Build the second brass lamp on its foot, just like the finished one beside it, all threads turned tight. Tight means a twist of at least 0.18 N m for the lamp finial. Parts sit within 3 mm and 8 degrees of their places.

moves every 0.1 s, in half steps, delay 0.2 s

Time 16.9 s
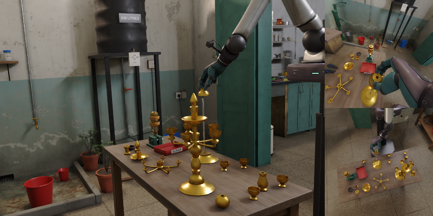C509 R547530580461591488470500595023t516528624i524566625m506567625r490543556l478542551e627412575

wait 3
R503500501
R503504501
R503508501
R503510501
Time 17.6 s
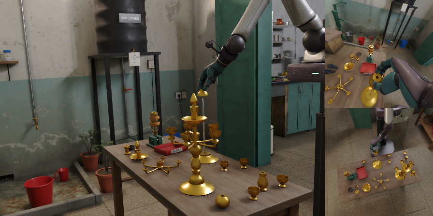C509 R547531580461591488470500595023t516528624i524566625m506567625r490543556l478542551e626412575

R503510501
R503508501
hold
hold
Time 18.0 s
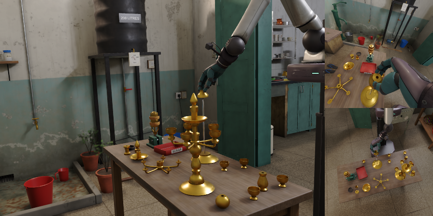C509 R547532580461591488470500595023t516528624i524566625m506567625r490543556l478542551e625413574

hold
hold
R503514501i498492498
R503532501
R501564502
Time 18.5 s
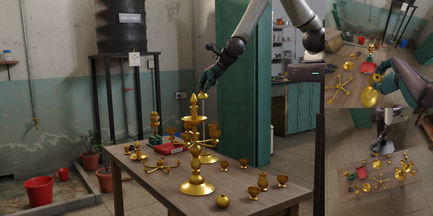C509 R547533580461591488470500595023t516528624i524566625m506567625r490543556l478542551e625414574

R501592502e442560463
R504622499
R501636497500500500500
R502632499
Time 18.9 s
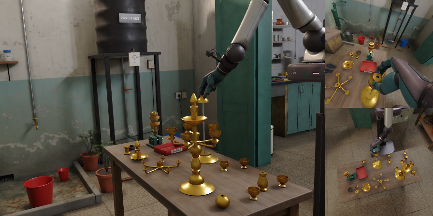C509 R547544580461591488470500595024t516528624i523566625m507567625r490543556l478542551e618421570

R504630501
R504632501
R504632501t501514496i500493498m499493498
R503632501
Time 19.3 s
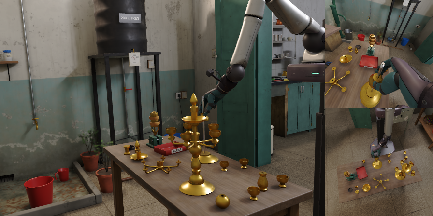C509 R547565580461591488470499595024t516528624i523566625m506567625r490543556l478542551e607436564

R503632501
R503628501
R503618501
R503596501
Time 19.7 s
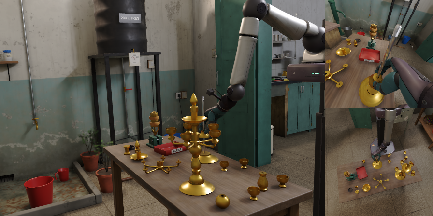C509 R547585580461591488470499595024t515528624i524566625m506568625r490543556l478542551e599454561

R503570501t501510498i499495499m500494499
R503540501t500503499i500498499m500498499
Rt500499500i500501500m500501500
Rt500497500i500503500m500504500
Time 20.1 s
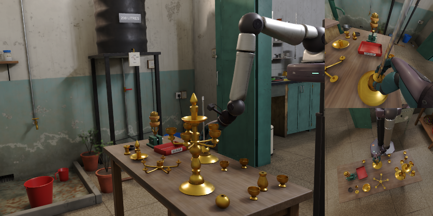C509 R547598580460591488470499595024t515528624i524566625m506567625r490543556l478542551e596467561

Rt500495500i500505500m500506500
Rt500492500i500507500m500506500r500498504l501498503
Rt500494500i499505500m500503500r500499503l500499503
Rt500497500r500498506l501498505
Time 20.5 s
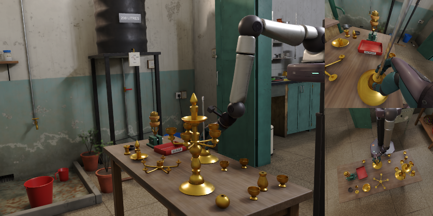C509 R547599580460591488470500595038t515521624i524573625m506574625r490541558l478541552e595467561

Rr500499504l500499503
hold
Rr500500502l500500502
Rr500500502
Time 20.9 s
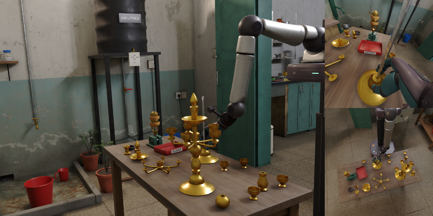C509 R547599580460591488470500595040t515519624i523574625m506574625r490540564l478540558e595467561

Rr500500502
Rr500500502l500500502
Rr500500502
R504498501
R513492502l501500501
R529482498500498500500t500499500i500501500m501501500
R553474481500496500500
R574468457500492500500t500498500i500502500m500502500
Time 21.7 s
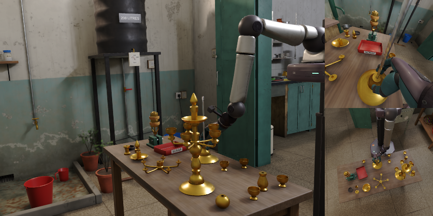C509 R548598580460591488470500595041t515519624i524575625m506574625r490540566l479539560e596466560

R583470428500490500500
R586476406500486500500t500498500i500502500m500503500
R580484391500484500500m500502500
R575492382500484500500t500497500i500503500m500503500
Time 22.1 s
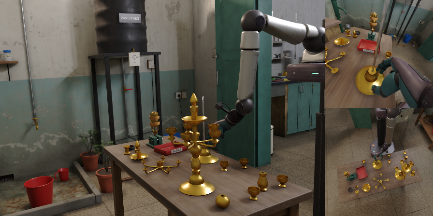C509 R558594573461591486467500594044t515517624i524576625m506576625r490540566l479540560e599461555

R567494377500482500500
R562496376500478500500t500496500i500504500m500504500
R558494382500474500500
R553490390498470501500t500495500i500504500m500504500
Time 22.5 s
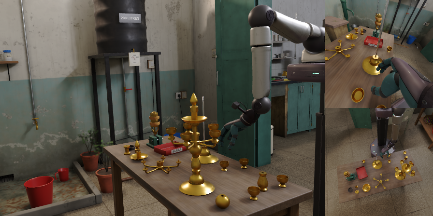C509 R570593552463591483457499590051t515514624i524580625m506580625r490540566l479540560e604460544

R547486399499464503500
R543482400497458503500i500503500m500503500
R543482394498456501500
R546484384498458501500
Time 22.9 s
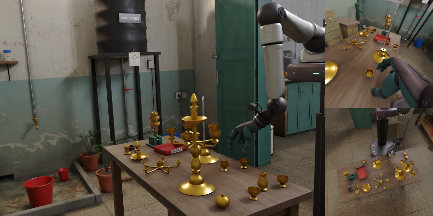C509 R578591535466591476442499581060t514509624i524584625m506584625r490540566l479540560e610459536

R550490376498462501500
R549494375498464501500
R545500382498470501500
R539504395500474500500
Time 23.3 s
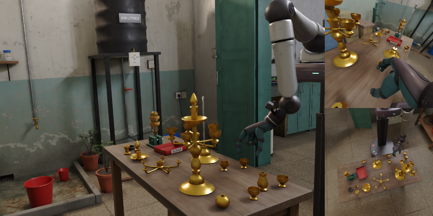C509 R584589519470591469427500569061t515509624i524585625m506585625r490540566l479540560e616458529

R529510420500482500500
R519512445500488500500
R510510469
hold
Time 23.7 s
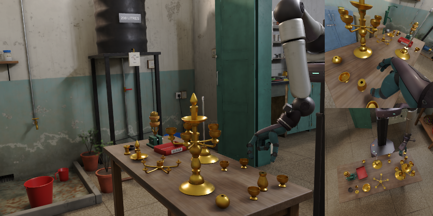C509 R590590503475591466419499559061t515509624i524585625m506585625r490540566l479540560e621460524

hold
hold
hold
R496514495i500499500m500499500
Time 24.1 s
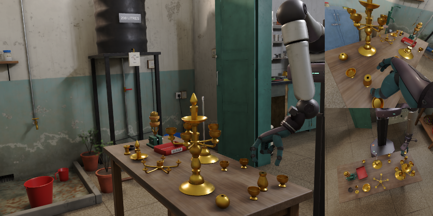C509 R590591500476591465418500557061t515509624i524585625m506585625r490540566l479540560e621461523

R492530488t500503500i500497500m500496500
R486552479t501505500i500498500m500498500l500500499
R482564474i500496500m500496500l500499500
R482566474i500498500m500498500
R484558478t500507500i500495500m500496500r500500498l500500498
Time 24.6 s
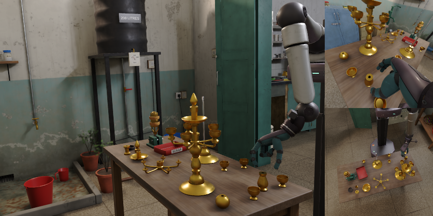C509 R589596497475591465418500557055t515513624i524583625m506583625r490540566l479539559e621467522

R488548483t500501500i500499500m500499500r499500500l500501500
R491536486t500505500i500497500m500497500r500500499l500500499
R495522491t499500500r500500501l500500501
Rt500504500i500497500
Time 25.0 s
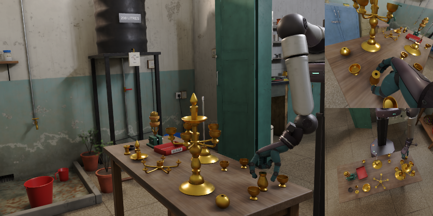C509 R586606494476591465418500557048t515517624i524579625m506579625r490540565l479539559e621476520

Rt500499500i500499500
Rt500504500i500495500m500495500
Rt500504500i500495500m500490500
Ri500495500m500495500
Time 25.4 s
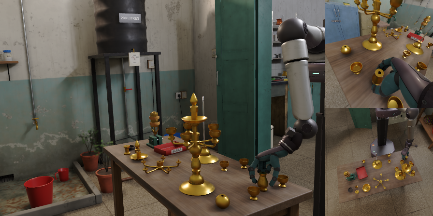C509 R586608493475591465418500557043t515519624i524576625m506577625r490540566l478539560e621478520

Rt500504500i500495500m500501500
Rt500502500i500499500m500499500
Rt500507498i500498499m500495499r500500499l500500499
Rt501509498i500497499m500493499r500500497l501500497
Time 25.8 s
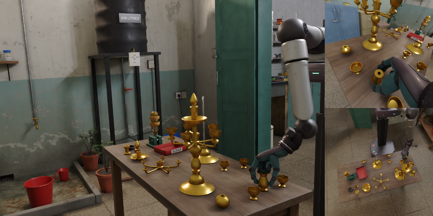C509 R586608493475591465418500557034t515523625i524570626m506573625r490540566l478539560e621478520

hold
Rt500509498i499496499m500494498r500500497l501501497
Rt500510498m500494498r500500497
Rr500500497l500500498
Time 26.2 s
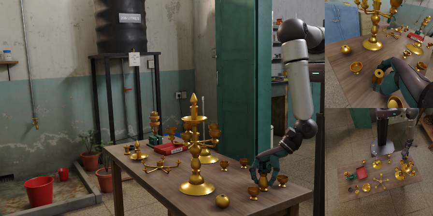C509 R586608493475591465418500557031t515524624i523569625m506570625r490540562l479540556e621478520

Rt500511498r500500497l500500498
Rl500500498
Ri500496499m500493498r500501497l500501498
Rl500501498
R501496504t500512497l500501498
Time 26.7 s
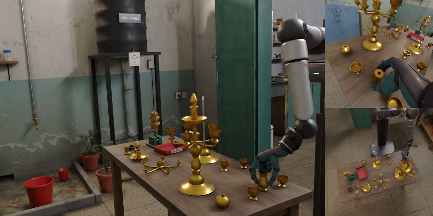C509 R586608493475591465418500557030t515524624i523569625m506570625r490540558l479540553e621478520

R498484507r499501499
R495466515498502501500l500501499
R484438533498508501500t501512497i499495499m500492497r500501499
R472414554498512501500r500502499
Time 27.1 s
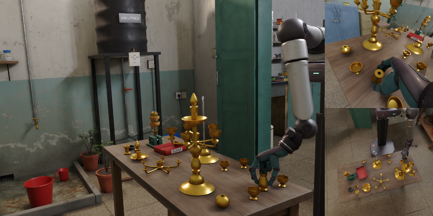C509 R586606493476591465418500557030t515524624i524569625m506571625r490542557l478542551e620476520

R463400575500518500500t502513497m499491497
R455394588500520500500t502514497
R453394595500522500500m500492498
R452394599500522500500
